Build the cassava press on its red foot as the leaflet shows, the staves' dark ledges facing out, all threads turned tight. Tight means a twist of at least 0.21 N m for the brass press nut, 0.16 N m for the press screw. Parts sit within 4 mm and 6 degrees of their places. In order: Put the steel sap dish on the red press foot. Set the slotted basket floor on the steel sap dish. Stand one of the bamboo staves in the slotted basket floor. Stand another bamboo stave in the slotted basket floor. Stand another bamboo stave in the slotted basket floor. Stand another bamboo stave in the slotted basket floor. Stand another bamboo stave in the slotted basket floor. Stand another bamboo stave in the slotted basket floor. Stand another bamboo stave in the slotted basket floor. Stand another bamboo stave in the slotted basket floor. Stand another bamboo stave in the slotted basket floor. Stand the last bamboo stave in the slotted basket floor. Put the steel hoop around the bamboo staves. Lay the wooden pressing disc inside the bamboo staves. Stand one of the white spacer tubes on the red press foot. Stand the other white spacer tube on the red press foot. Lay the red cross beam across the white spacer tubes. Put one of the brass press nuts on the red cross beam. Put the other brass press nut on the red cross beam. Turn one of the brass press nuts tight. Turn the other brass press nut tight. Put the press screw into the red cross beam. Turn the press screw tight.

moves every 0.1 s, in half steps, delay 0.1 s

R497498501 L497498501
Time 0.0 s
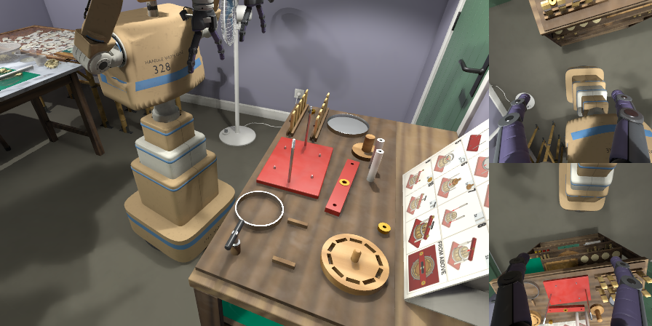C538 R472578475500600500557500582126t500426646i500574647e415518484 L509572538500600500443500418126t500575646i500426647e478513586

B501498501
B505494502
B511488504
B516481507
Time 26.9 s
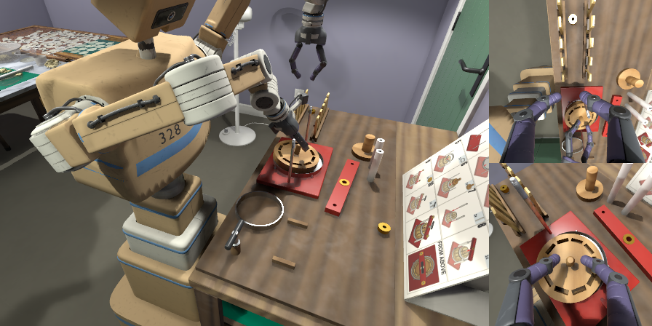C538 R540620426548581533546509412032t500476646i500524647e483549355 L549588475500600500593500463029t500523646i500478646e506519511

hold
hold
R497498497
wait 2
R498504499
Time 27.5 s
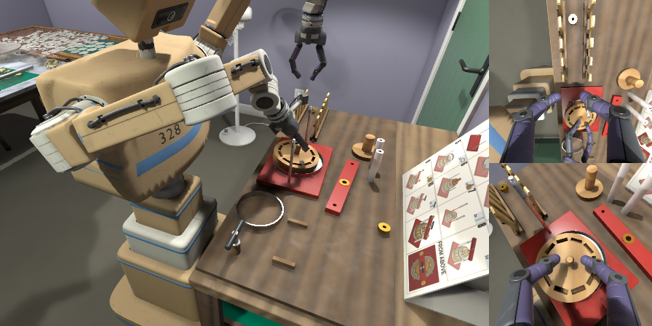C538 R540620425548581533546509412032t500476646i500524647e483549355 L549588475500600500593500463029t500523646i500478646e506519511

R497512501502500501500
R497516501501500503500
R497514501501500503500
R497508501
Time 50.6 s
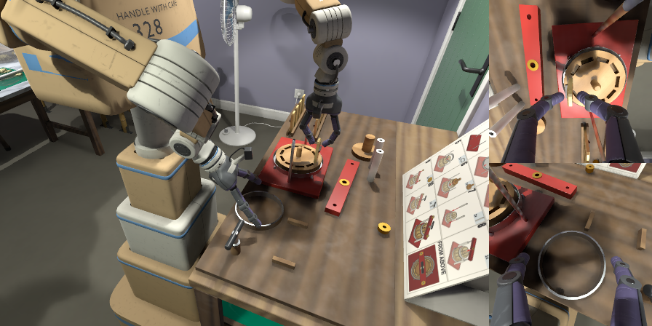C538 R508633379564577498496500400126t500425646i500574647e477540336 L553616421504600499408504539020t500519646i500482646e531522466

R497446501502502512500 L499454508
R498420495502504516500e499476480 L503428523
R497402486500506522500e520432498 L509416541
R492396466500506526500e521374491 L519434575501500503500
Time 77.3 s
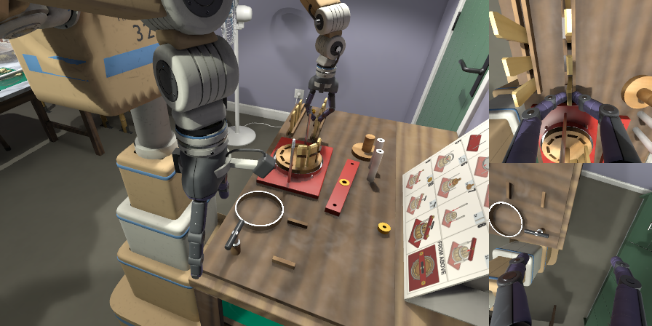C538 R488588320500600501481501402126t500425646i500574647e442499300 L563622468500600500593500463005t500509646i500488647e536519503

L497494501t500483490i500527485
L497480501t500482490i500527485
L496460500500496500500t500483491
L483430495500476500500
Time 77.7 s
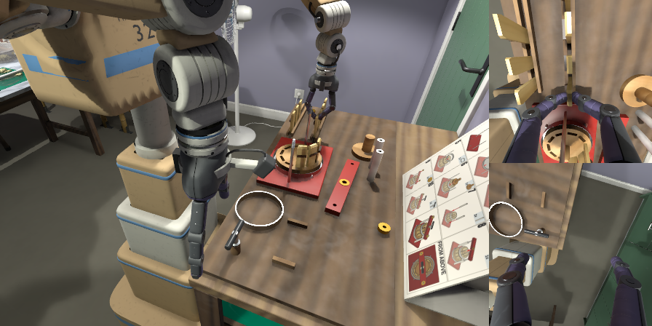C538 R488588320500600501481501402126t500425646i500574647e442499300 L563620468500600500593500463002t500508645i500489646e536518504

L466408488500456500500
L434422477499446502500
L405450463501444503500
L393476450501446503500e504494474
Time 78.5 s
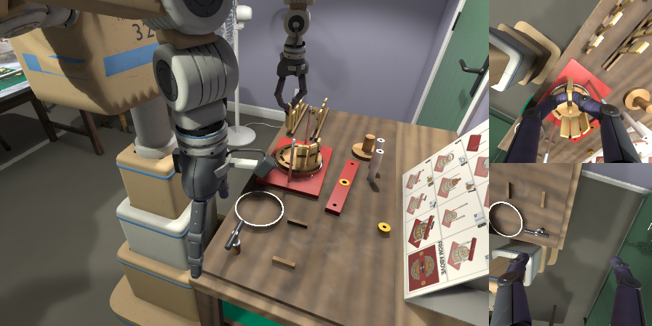C538 R488588320500600501481501402126t500425646i500574647e443499300 L533603448501600499594499535002t500508645i500489646e536510499

L491504384499450502500
L505512388499452502500
L510522398497454501500
L504530437498466499500
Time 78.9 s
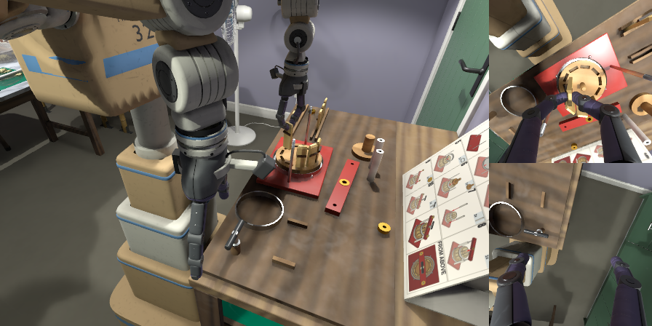C538 R488588320500600501481501402126t500425646i500574647e443499300 L532606422499600500574501567002t500508645i500489646e533512473

L501530477498482499500
L501518498
L500506504
hold
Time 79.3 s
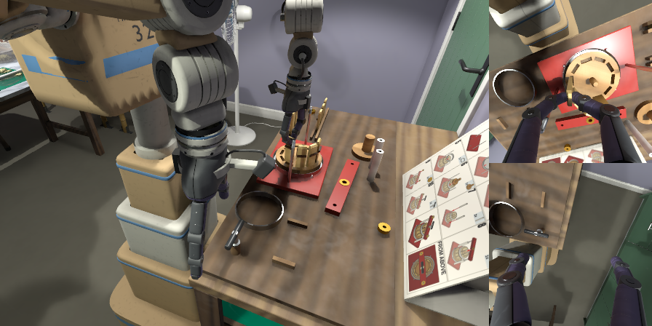C538 R488588320500600501481501402126t500425646i500574647e443499300 L533611416499600499565501576002t500508645i500489646e530517465

hold
hold
hold
hold
L500496506
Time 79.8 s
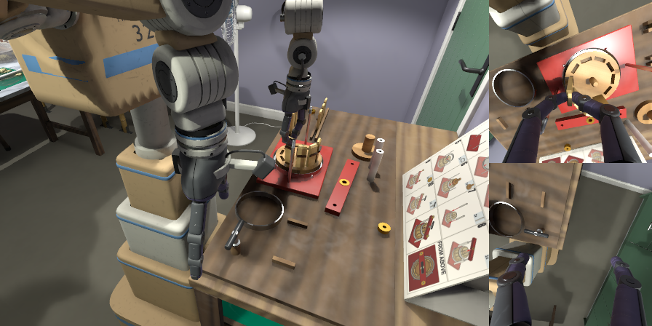C538 R488588320500600501481501402126t500425646i500574647e443499300 L533611416499600499565501576002t500508645i500489646e530518465

hold
hold
hold
hold
L500498504497500503500
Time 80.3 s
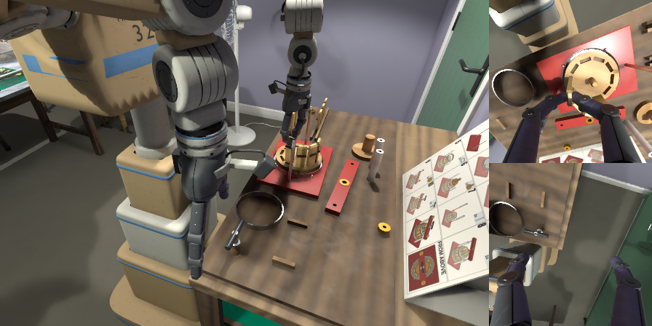C538 R488588320500600501481501402126t500425646i500574647e443499300 L533611416499600499566501576002t500508645i500489646e531518465

L502500505494500504500
L500504504
L498506504
L499508502
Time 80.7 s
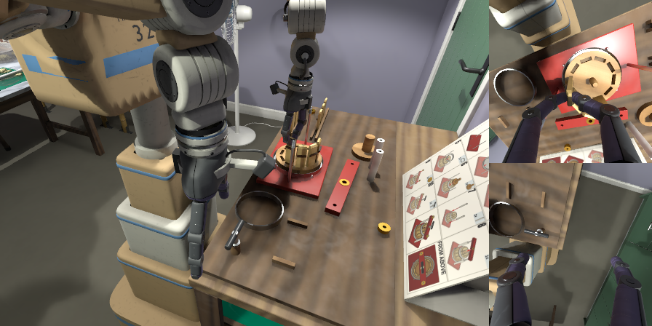C538 R488588320500600501481501402126t500425646i500574647e443499300 L534612417497600497565504575002t500508645i500489646e531518467

L499508502
L498508504
L498508504
L497508503
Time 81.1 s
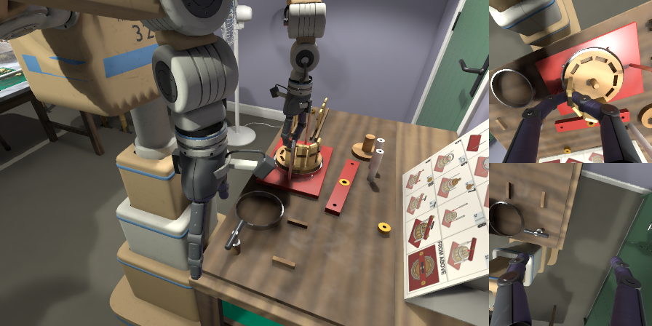C538 R488588320500600501481501402126t500425646i500574647e442499300 L534614417497600497565504575002t500508645i500489646e531520467

L497506503
L498506504
L498506504
hold
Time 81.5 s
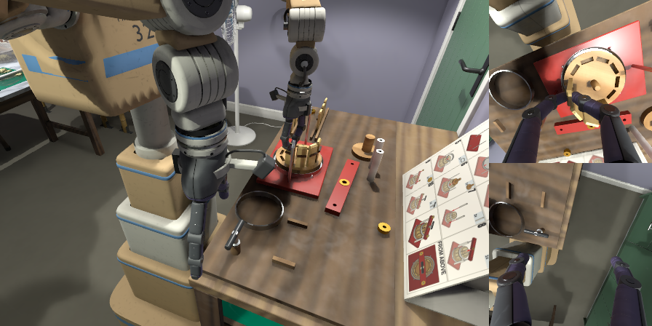C538 R488588320500600501481501402126t500425646i500574647e443499300 L534616417497600497565504576002t500508645i500489646e531521467

L498498504
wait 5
Lt500488494i500521489
Lt500496498i500508497
Lt500501500i500499500
Lt500503500i500497500
Lt500505500i500495500
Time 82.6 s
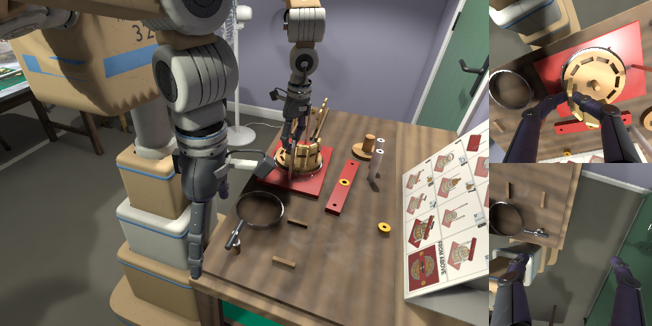C538 R488588320500600501481501402126t500425646i500574647e443499300 L534616417497600497565504575005t500509645i500488646e531521467

Lt500508500i500494500
L497496501
Li500498501
L498494504
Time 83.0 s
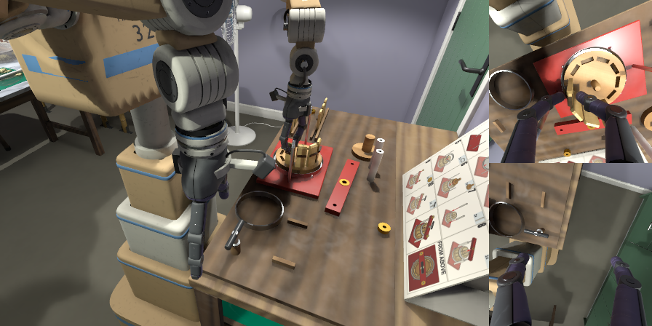C538 R488588320500600501481501402126t500425646i500574647e443499300 L533616416497600497565504575018t500517645i500482646e531522467

L498482504
L498462504t500500501
L500430511500504500500
L502406522500512500500e505426524
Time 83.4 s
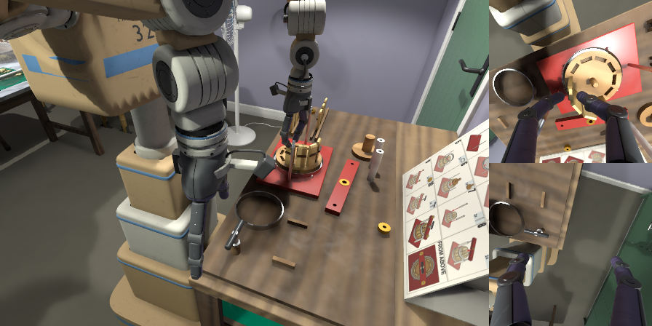C538 R488588320500600501481501402126t500425646i500574647e443499300 L534611417498600497566504575019t500518646i500483647e532519467

L507412552501528498500e507418546
L511436584501546498500
L513476605503556499500
L516508615503562499500t500501500i500499500
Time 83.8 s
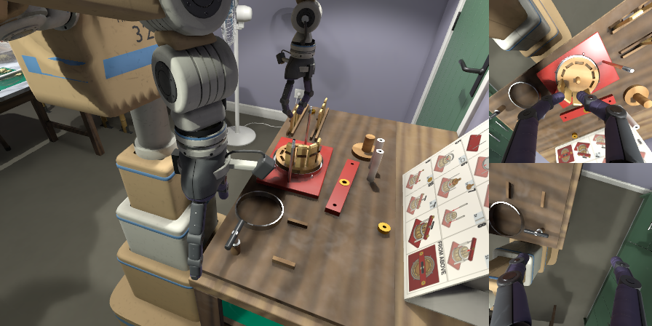C538 R488588320500600501481501402126t500425646i500574647e442499300 L536595430499600497583503556019t500518646i500483647e534504479

L517528615503562499500
L516536613503562499500
L515540610501562498500e497512581
L516542608501564498500
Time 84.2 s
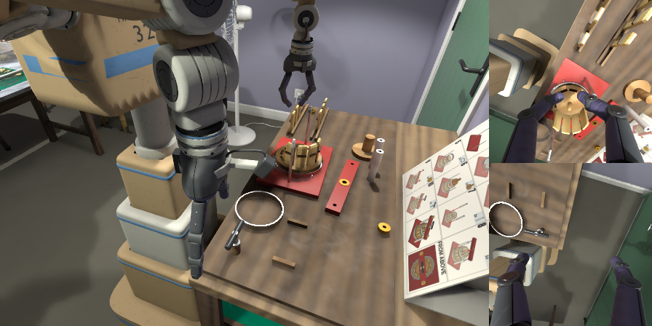C538 R488588320500600501481501402126t500425646i500574647e442499300 L540602454499600498599501512020t500519646i500482647e535504499

L516548604503566497500e490532576
L511552593503562497500e487558573
L506546559501542498500
L502536527501522498500
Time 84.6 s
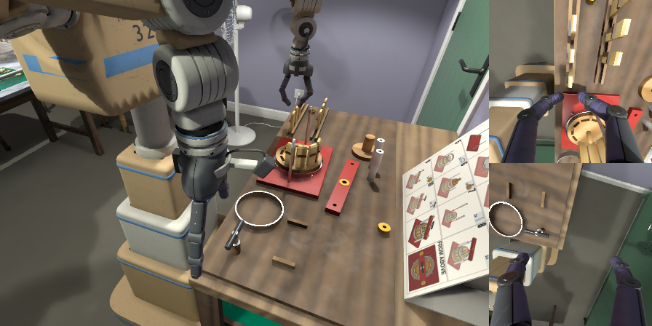C538 R488588320500600501481501402126t500425646i500574647e442499300 L543613475500600500595500467021t500519646i500482647e533512517

L500518506
L498504499
hold
hold
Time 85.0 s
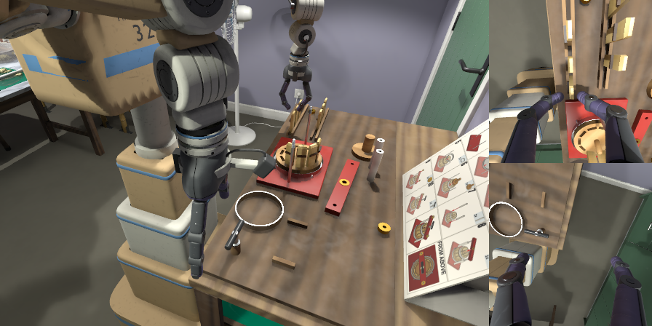C538 R488588320500600501481501402126t500425646i500574647e443499300 L543617476500600500592500462021t500519646i500482647e532515519

hold
hold
L498498499
L497498497
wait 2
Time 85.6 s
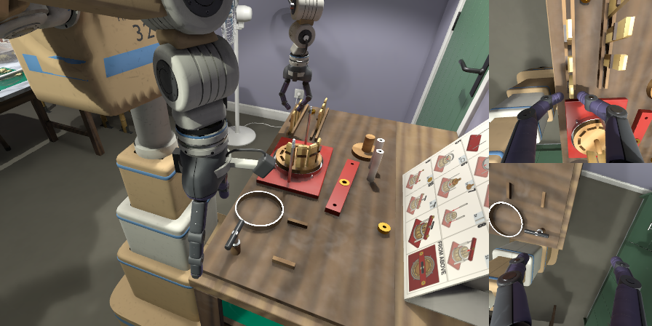C538 R488588320500600501481501402126t500425646i500574647e443499300 L543617476500600500592500462021t500519646i500482647e532515519

hold
L500512500
L500524500499498502500
L499524502
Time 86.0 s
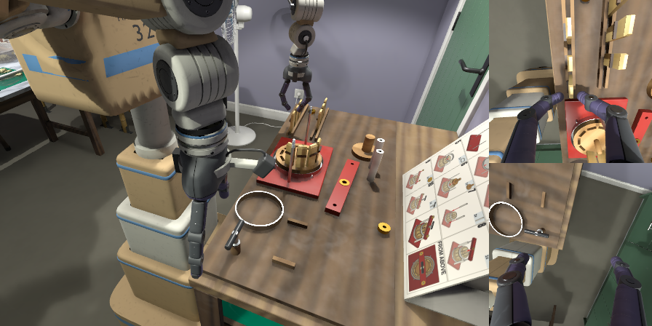C538 R488588320500600501481501402126t500425646i500574647e443499300 L543618476500600500593500462021t500519646i500482647e533516518

L499518502t500494500i500506500
L497510501
Lt500494500
Lt500494500i500506500
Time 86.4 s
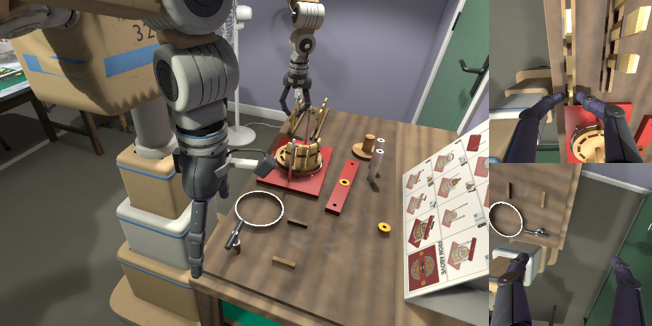C538 R488588320500600501481501402126t500425646i500574647e443499300 L543623476499600500593501463013t500515646i500485647e533519517

Lt500494500i500506500
Lt500494500i500506500
Lt500496498i500507497
Lt500489494i500518491
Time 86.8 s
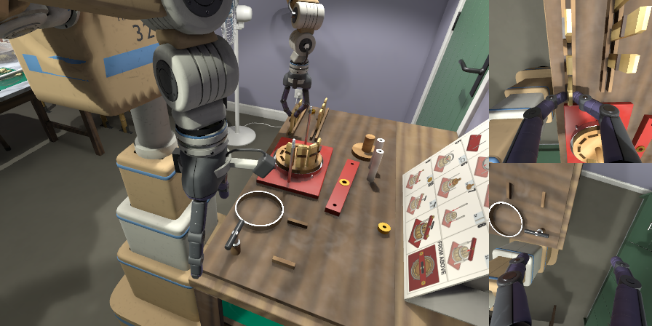C538 R488588320500600501481501402126t500425646i500574647e443499300 L543622476500600500593500463005t500510647i500489648e533519518

Lt500483490i500528484
Lt500481489i500528483
L497494501t500480489i500529483
L497482501t500481490
L499462497501498498500
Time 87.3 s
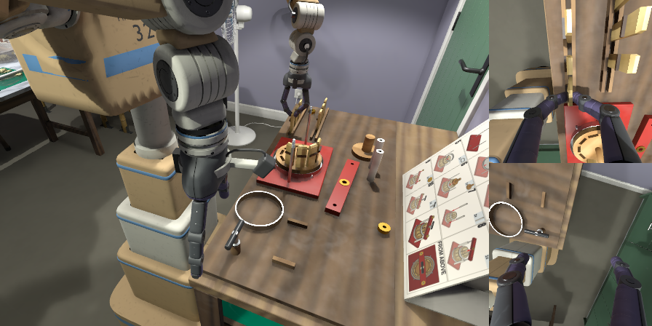C538 R488588320500600501481501402126t500425646i500574647e443499300 L543622476500600500593500463002t500509646i500490647e533519518

L494434482500486500500
L487414464500474500500
L479428435502468501500
L472452406501464503500e518474414
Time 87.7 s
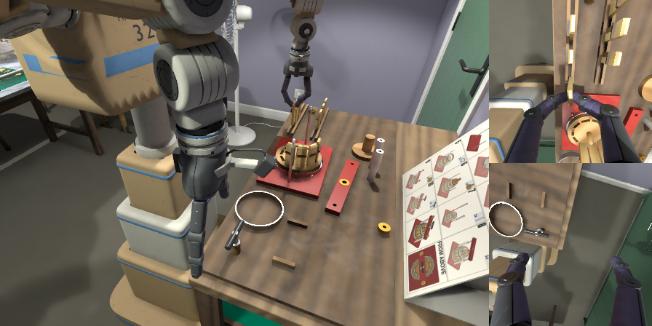C538 R488588320500600501481501402126t500425646i500574647e443499300 L542609472500600499596499472002t500509646i500490647e533512518

L469474392499466502500e516486394
L467490391500472500500
L465500390499472502500
L465506390499472502500
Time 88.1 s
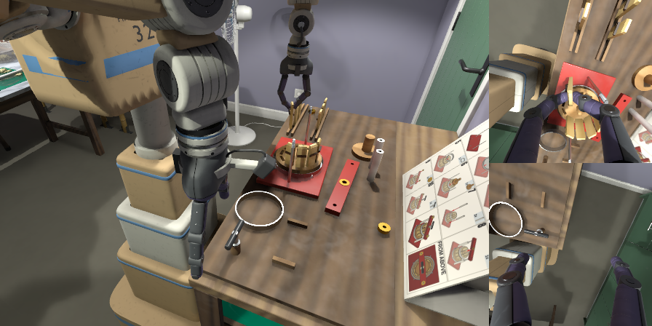C538 R488588320500600501481501402126t500425646i500574647e443499300 L536603450500600500600500497002t500509646i500490647e536509497

L466514393500470500500
L469522403498472499500
L481528440498482499500
L491530479498490499500
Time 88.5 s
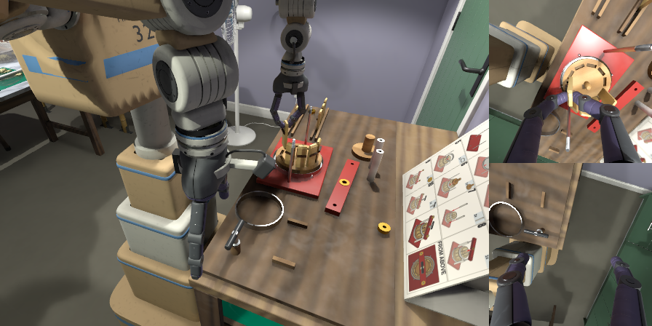C538 R488588320500600501481501402126t500425646i500574647e443499300 L530607426499600500598501519002t500509646i500490647e534514474

L499520502
hold
L498498504
hold
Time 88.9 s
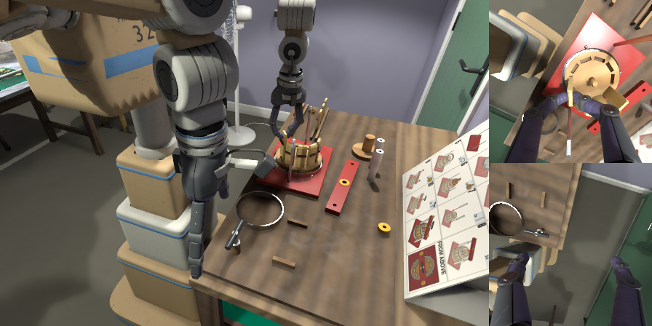C538 R488588320500600501481501402126t500425646i500574647e443499300 L529611423499600500597501523002t500509646i500490647e533518471

hold
hold
hold
L500498506
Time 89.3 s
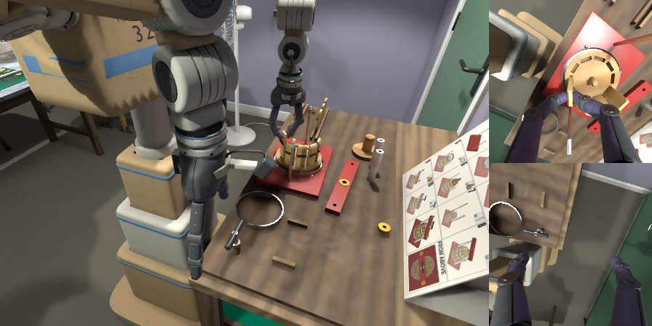C538 R488588320500600501481501402126t500425646i500574647e442499300 L529611423499600500597501523002t500509646i500490647e533518471

hold
hold
hold
L499498502499500502500
L502498501500498504500
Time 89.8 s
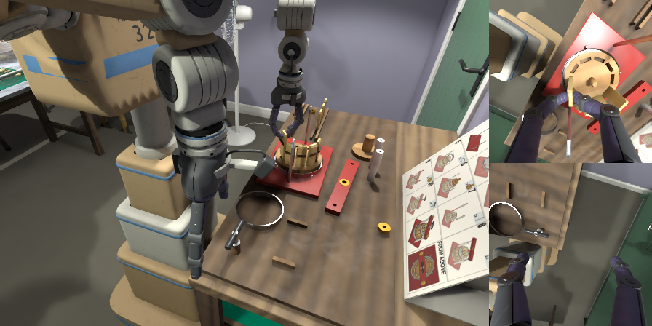C538 R488588320500600501481501402126t500425646i500574647e442499300 L529611423499600500597501523002t500509646i500490647e533518471

L502500501
L499504502
L498506504
L498508504
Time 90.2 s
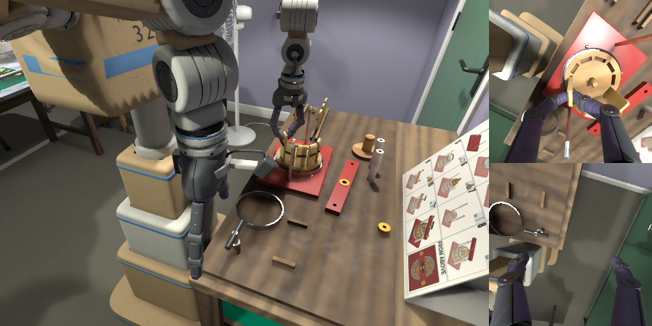C538 R488588320500600501481501402126t500425646i500574647e442499300 L529612423497600500597503524002t500509646i500490647e533518471

L498508504
L499508502
L499508502
L497508503
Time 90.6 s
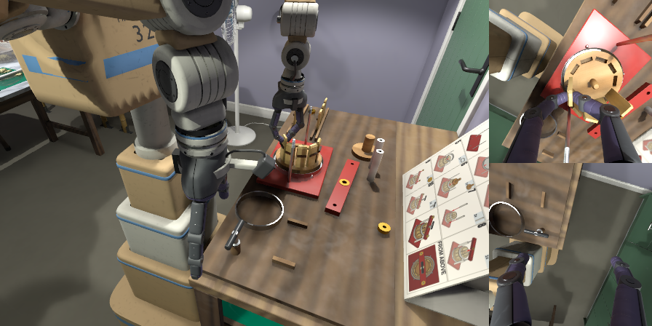C538 R488588320500600501481501402126t500425646i500574647e442499300 L529615423497600500597503524002t500509646i500490647e533520471

L497508503
L498508504
L498504504
L498498504
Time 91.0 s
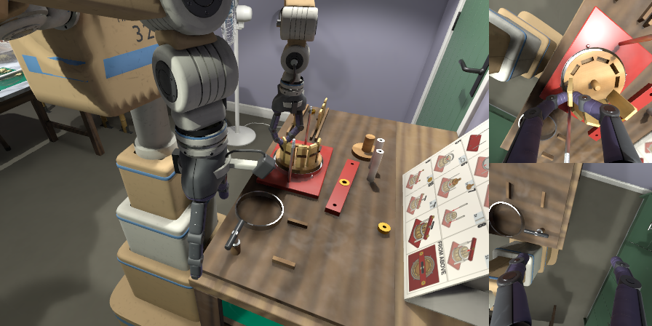C538 R488588320500600501481501402126t500425646i500574647e442499300 L529616423497600500597503524002t500509646i500490647e533521470

hold
L499498502
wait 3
Lt500485493i500524488
Lt500494498i500510496
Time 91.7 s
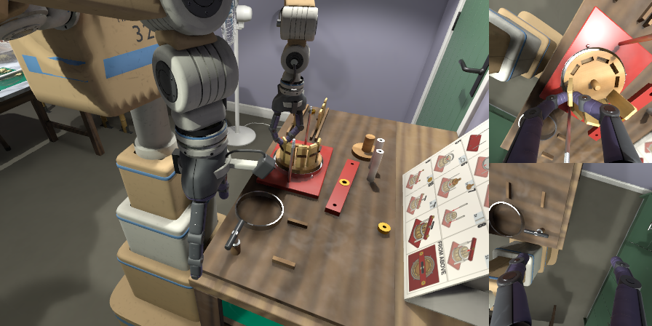C538 R488588320500600501481501402126t500425646i500574647e443499300 L529616423497600500597503524003t500509646i500490647e533521470

Lt500501500i500499500
Lt500503500i500497500
Lt500505500i500496500
Lt500508499i500493499
Lt500507500
Lt500504500i500496500
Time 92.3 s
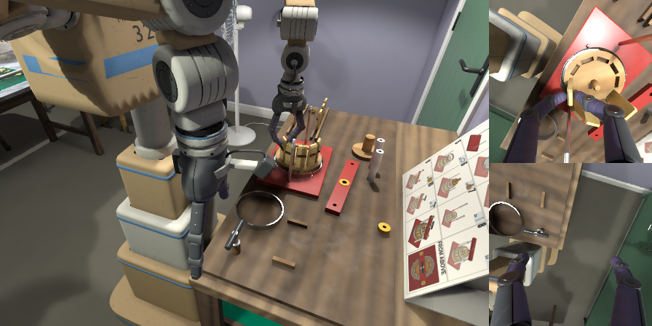C538 R488588320500600501481501402126t500425646i500574647e442499300 L529616423497600500597503524015t500516646i500485647e533521470

R498496506 L498496504
R504496521500500496500 L498482504
R512498544497498490500 L498464506
R522498574497496486500 L501438518500510500500
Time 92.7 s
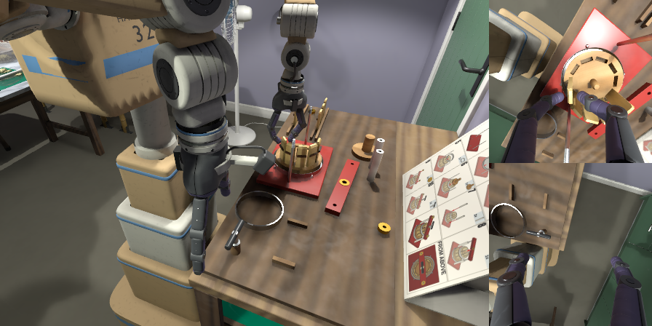C538 R489588323502600500481501402126t500425646i500574647e443499300 L529614423497600500597503524020t500518646i500482647e533520471

R534498602497496481500 L511416537498522499500e508426538
R536498617496496479500 L519430570498530499500e509428562
R536496617497496477500 L526466599500532500500e510460582
R536498617497494477500 L530494610502530501500
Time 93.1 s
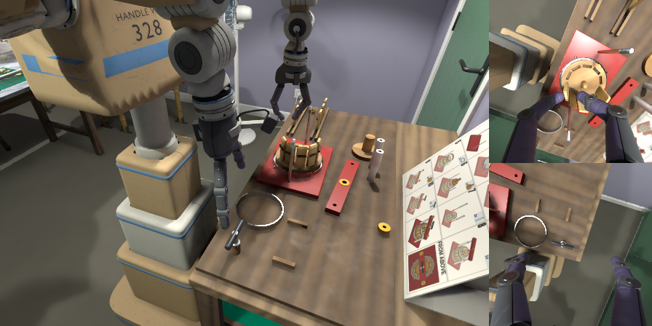C538 R497589344516599497484500401126t500425646i500574647e454498307 L532600434498600499600502507020t500518646i500482647e535508480

R536500617497494475500 L530508612500528500500
R534506611497496475500 L530518610501524498500
R532516606497494475500e570514598 L530522610501524498500
R523552581498494473500e559544583 L530524612501524498500
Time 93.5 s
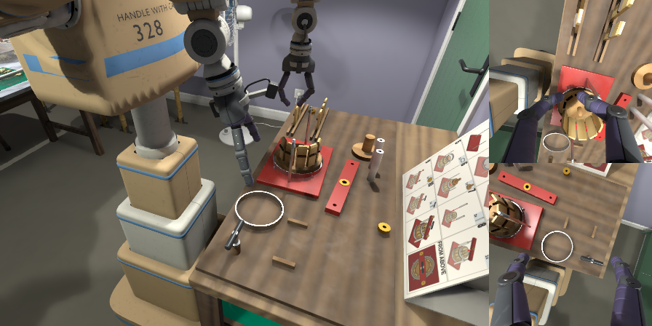C538 R506590369534594496488500401126t500425646i500574647e471498324 L540603458499600499599501486020t500518646i500482647e535507502

R511592548499494471500e547586560 L528526611501524498500
R501612518499494471500e531610534 L528534605503526499500
R496618500498494473500 L526540595503526499500e478532564
R493622495498494473500 L515540563501518498500e484540543
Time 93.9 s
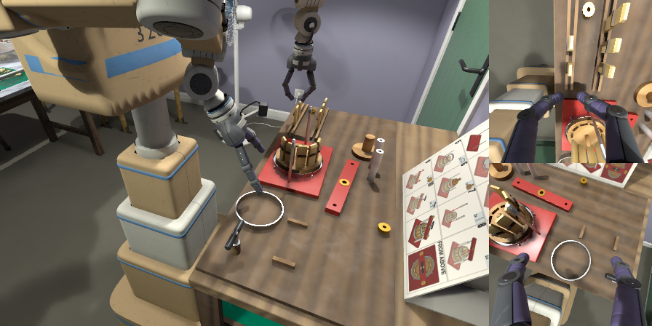C538 R509610379552586496493500400126t500425646i500574647e482513340 L547611482499600500595501468020t500518646i500482647e531510522

R493616497499496476500e474624470 L505532524501508498500e494536515
R492588492498498484500e468592467 L498520506
R493552486497498490500e481542483 L496504498
R495526491e494512493
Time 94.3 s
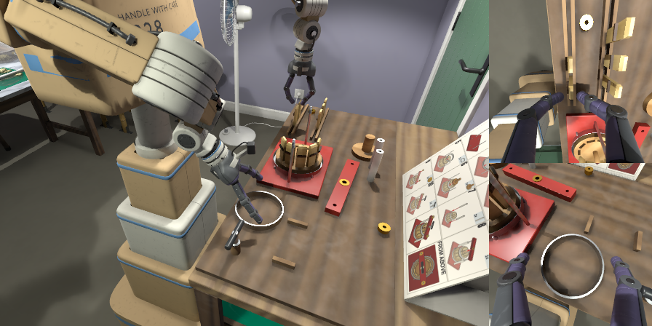C538 R509631379563578497495500400126t500425646i500574647e478538337 L548617488499600500593501462020t500518646i500482647e528517528

hold
hold
R497498497
hold
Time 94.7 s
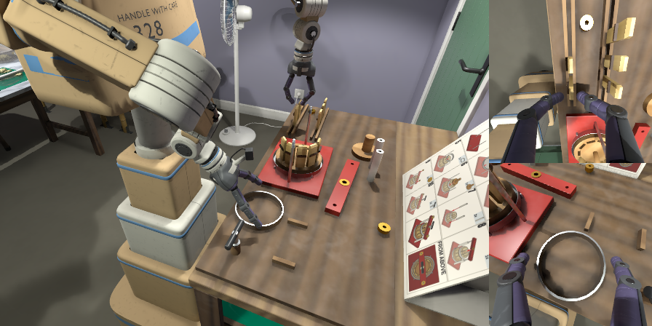C538 R509634379564577497496500400126t500425646i500574647e477540337 L548617488500600500593500462020t500518646i500482647e528517528

hold
L497496497
L496496494
R497498497
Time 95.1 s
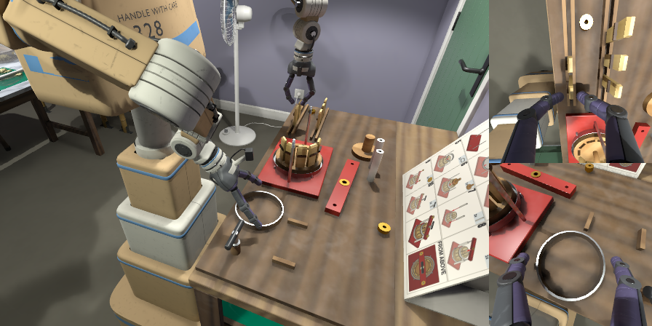C538 R509634379564577497496500400126t500425646i500574647e477540337 L548617488500600500593500462020t500518646i500482647e529517528

hold
hold
hold
L497510501
L497522501
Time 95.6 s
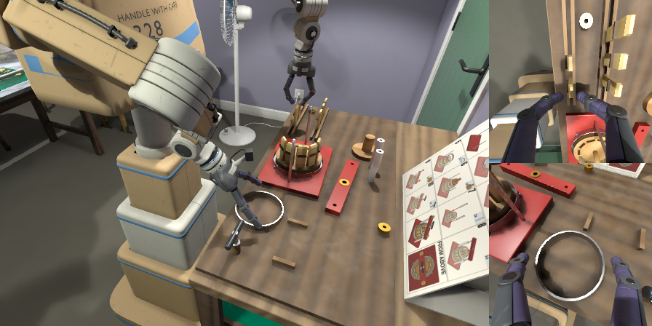C538 R509634378564577497496500400126t500425646i500574647e477540336 L548617487500600500593500462020t500518646i500482647e529517528

L498524499
R498496499 L498518499499498497500t500495500i500505500
hold
Lt500495500i500505500
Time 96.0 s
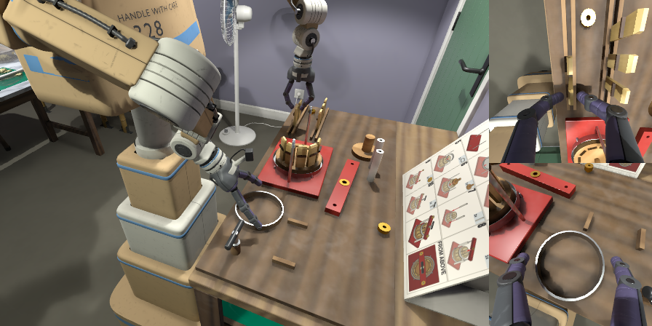C538 R509634378564577497496500400126t500425646i500574647e477540336 L548622488500600500593500463019t500517646i500482647e529520527

Lt500495500i500506500
Lt500495500i500506500
Lt500495500i500506500
L498498499t500497499i500505498
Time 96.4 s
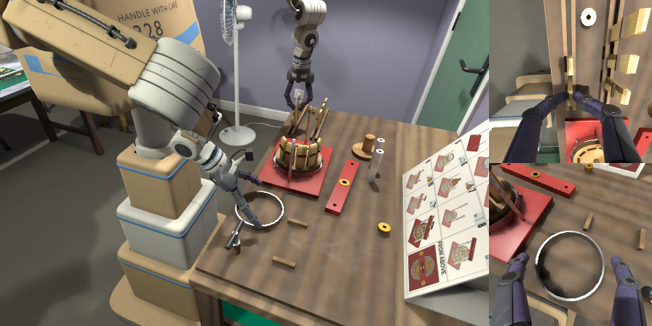C538 R509634378564577497496500400126t500425646i500574647e477540336 L548622488501600500593499463006t500511646i500489647e529520527

Lt500490495i500516492
Lt500484491i500525485
Lt500481490i500528484
L496494498
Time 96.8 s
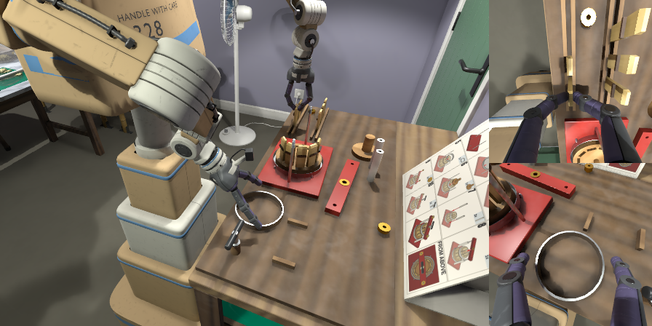C538 R509634378564577497496500400126t500425646i500574647e477540336 L548623488500600500593499463002t500509646i500491646e529520527

L496478498
L495458496
L491430479
L483412456502502501500
